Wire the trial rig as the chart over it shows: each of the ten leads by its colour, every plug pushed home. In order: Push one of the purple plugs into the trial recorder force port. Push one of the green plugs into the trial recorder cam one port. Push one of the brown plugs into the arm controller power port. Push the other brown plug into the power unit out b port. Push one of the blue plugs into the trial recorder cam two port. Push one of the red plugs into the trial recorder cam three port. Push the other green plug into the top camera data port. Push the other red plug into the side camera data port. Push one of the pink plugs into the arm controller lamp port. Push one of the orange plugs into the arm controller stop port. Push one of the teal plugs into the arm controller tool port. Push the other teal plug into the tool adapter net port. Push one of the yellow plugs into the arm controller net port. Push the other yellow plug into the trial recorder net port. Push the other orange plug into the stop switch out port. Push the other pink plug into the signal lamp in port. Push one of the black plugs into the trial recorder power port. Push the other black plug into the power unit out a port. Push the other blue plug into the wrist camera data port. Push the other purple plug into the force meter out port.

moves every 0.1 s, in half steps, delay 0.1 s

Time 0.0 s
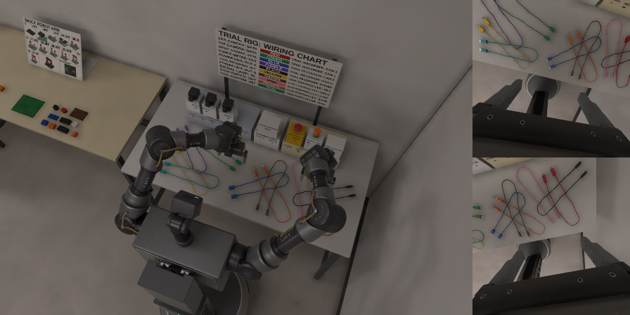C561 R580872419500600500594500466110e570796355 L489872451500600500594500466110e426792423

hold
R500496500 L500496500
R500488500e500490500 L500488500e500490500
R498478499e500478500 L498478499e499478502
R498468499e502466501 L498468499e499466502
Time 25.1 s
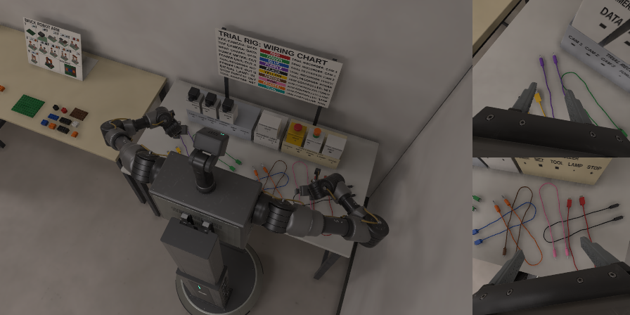C561 R580916429498593537600500506110e622844357 L417930522500589546600500499056e357856474

L499504506500494500500
L499504506500494500500
L498502508500494500500
L498504508502494501497
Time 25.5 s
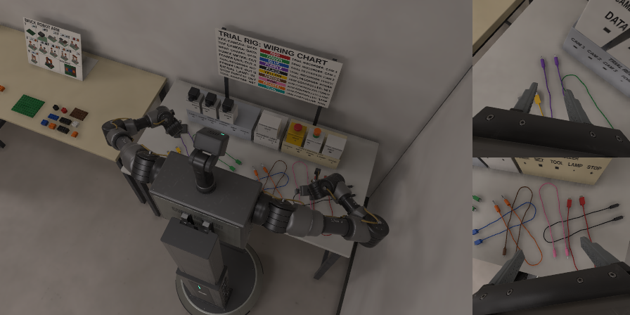C561 R580916429498593537600500506110e622844357 L417931524498589546600500504053e359857475

L498504508502494501500
L499504506500494500500
hold
hold
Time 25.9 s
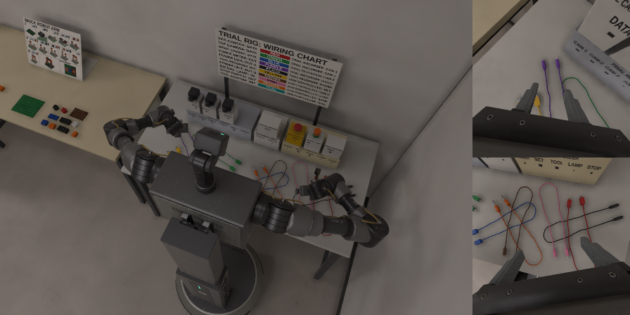C561 R580916429498593537600500506110e622844357 L416931525496589546600500508050e360858475

hold
L498500504502498501500
L499502506502496501497
L499504506500494500500
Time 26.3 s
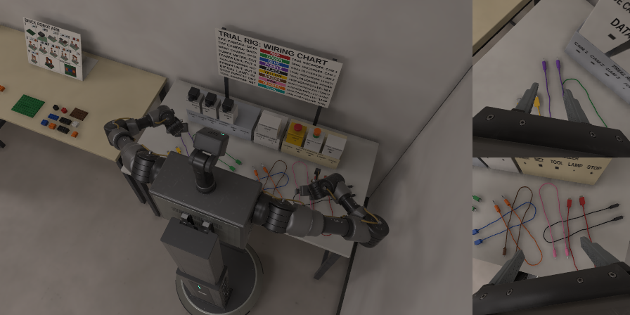C561 R580916429498593537600500506110e622844357 L416931526495588546600500509050e360858475

L499504506501494498500
L498504508501494498500
L498504508500494500500
L500502509502494501500
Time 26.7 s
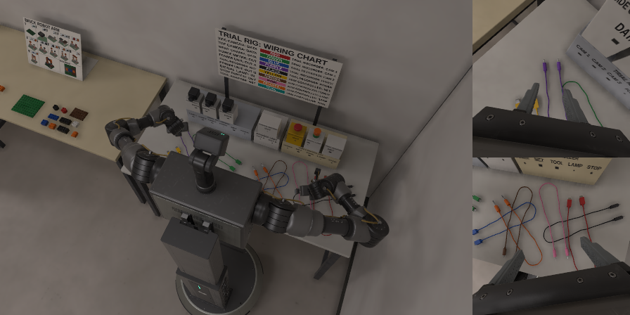C561 R580916429498593537600500506110e622844357 L416932527494588546599500514047e361858475

L501502507502494501496
L498502508500494500500
L496502507500494500495
L498504508502494501500
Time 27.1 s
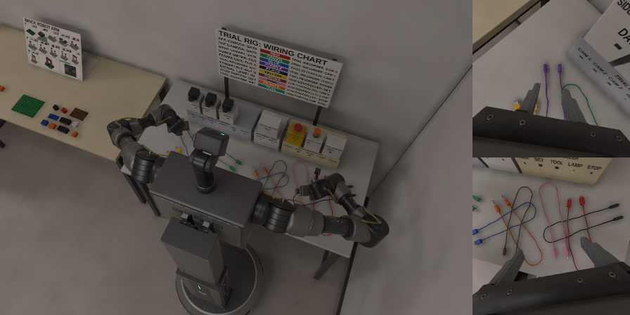C561 R581916429498593537600500506110e622844357 L416933529492588546598500518042e363859476

L498504508502494501500
L499504506500494500500
L499502506500494500497
L501502507500494500500
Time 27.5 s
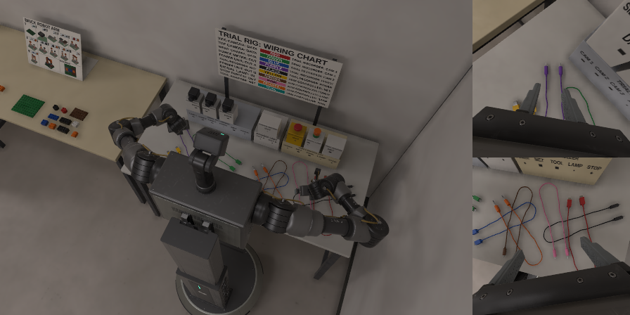C561 R580916429498593537600500506110e622844357 L415934530489588546598500522039e364860477

L498504508502494501500
L498504508502494501500
L498504508500494500497
L498502508501494498500
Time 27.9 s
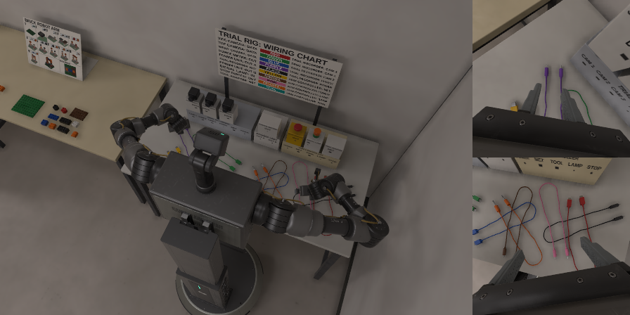C561 R580916429498593537600500506110e622844357 L415934532487588547596500526036e366861477

L499504506500494500500
L499504506502494501500
L498504508502494501497
L496504507500494500500
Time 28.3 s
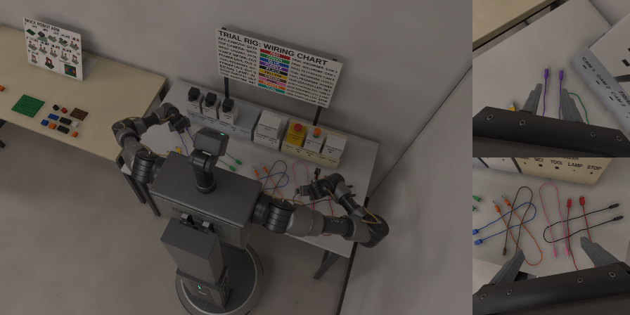C561 R580916429498593537600500506110e622844357 L415935534485587547595500530033e368861478

L499504506500494500500
L500504509500494500500
L498506508500494500500
L500508509502494501500
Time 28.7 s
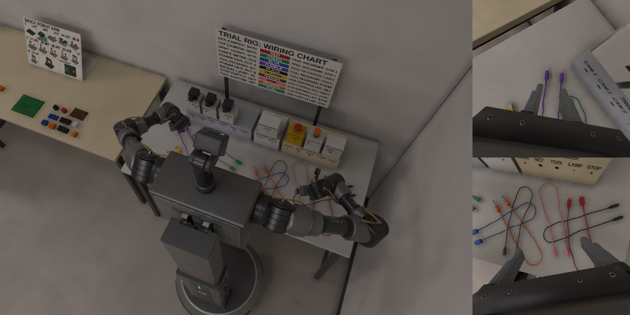C561 R580916429498593537600500506110e622844357 L414936536483587546594500535033e370862479

L500510509502494501496
L500514513500494500500
L500518516500494500500
L505530523500494500500
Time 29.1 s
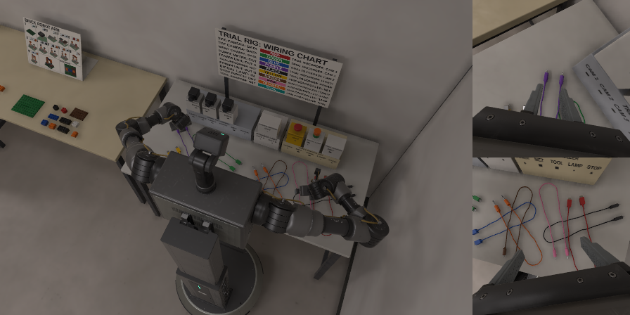C561 R580916429498593537600500506110e622844357 L414939538481587545592500539029e371863479

L508540527502494501500
L507546529e527508508
L509548530503496499500
L513538543503496499500
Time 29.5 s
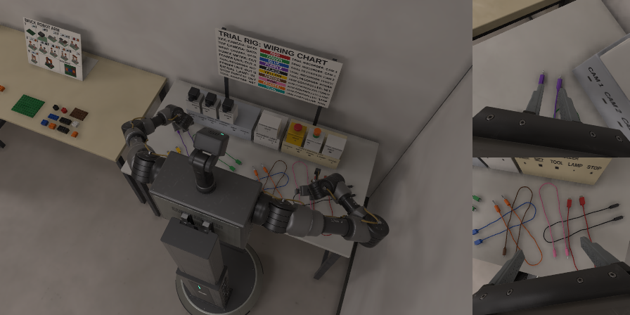C561 R581916429498593537600500506110e622844357 L416948544478587545590500543029e378866481

L519530549
L514516537
L506506515500500500500
hold
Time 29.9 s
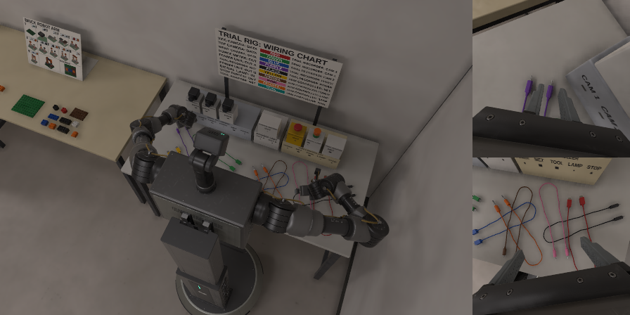C561 R581916430498593537600500506110e622844357 L418953551478587545590501544029e386867483

hold
hold
hold
hold
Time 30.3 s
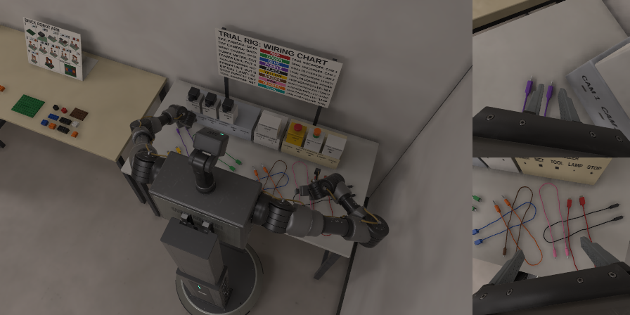C561 R580916429498593537600500506110e622844357 L418953551478587545590500544029e386867483

L498526499500500500489
L496548498500502500500
L497550496
L498536499
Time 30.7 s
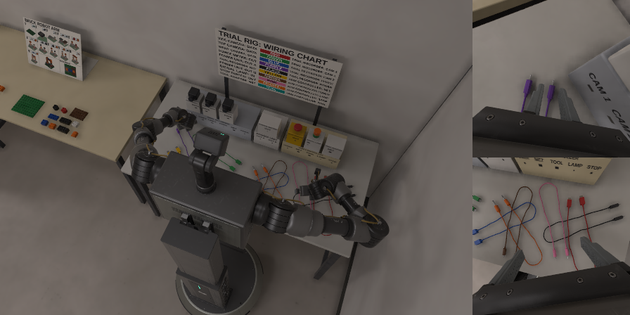C561 R580916429498593537600500506110e622844357 L418960551478587545590500543029e388869482

L500522500
L502512501
hold
hold
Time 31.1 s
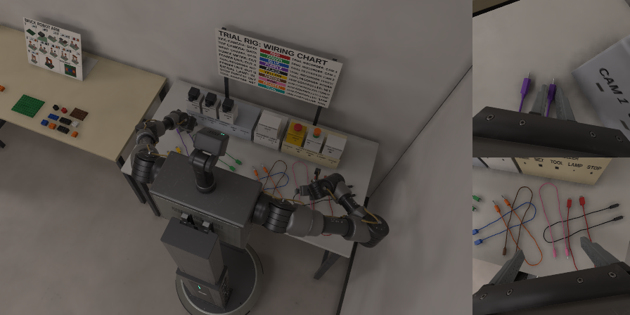C561 R581916429498593537600500506110e622844357 L418963551478587545590500543018e390870481

L498500499
L498500499500500500482
hold
hold
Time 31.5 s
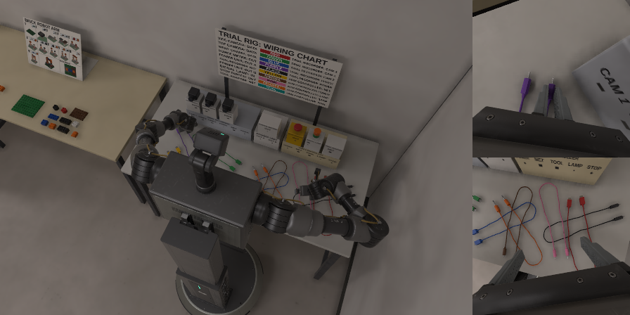C561 R580916429498593537600500506110e622844357 L418963551478587545590500543012e390871481

hold
L502486496500504500500
L506464489500508500500e470480504
L516444479500516500500e454472505
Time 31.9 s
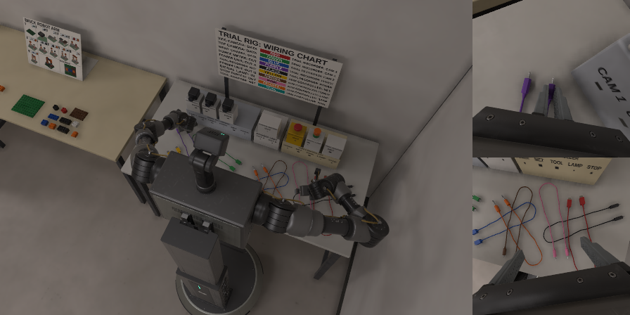C561 R581916430498593537600500506110e622844357 L418961550479586546591500541012e389870481

L530432471500524500500
L530442471500522500500
L519468483
L506494494498504499500
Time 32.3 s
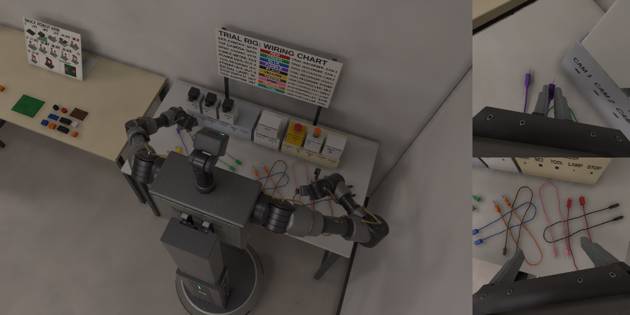C561 R580916429498593537600500506110e622844357 L423949545486586549596500528012e380865482

L500502500
hold
hold
L528472479500514500500
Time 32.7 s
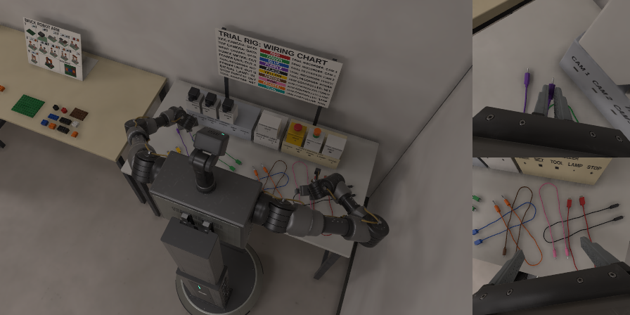C561 R580916430498593537600500506110e622844357 L423949545486587548596500528012e379865482

L558446461500526500500
L575444454500532500500e501488507
L581462455500532500500e515494510
L587480457500534500500e526502510
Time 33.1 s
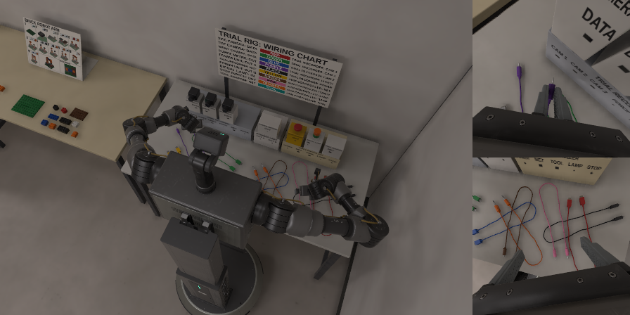C561 R580916429498593537600500506110e622844357 L434940538495587550599500510012e378863482

L589496462500532500500e532508508
L589512467500532500500
L589524471500534500500
L588534484500534500500
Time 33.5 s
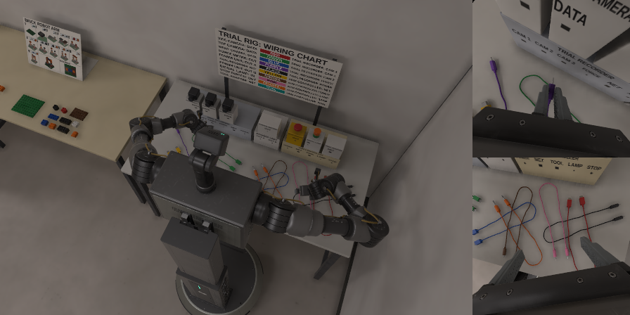C561 R580916430498593537600500506110e622844357 L453941530506587550599500487012e384865484

L583538498500532500500
L567536511500528500500
L548528524501522498500e539496512
L529516530499512497500
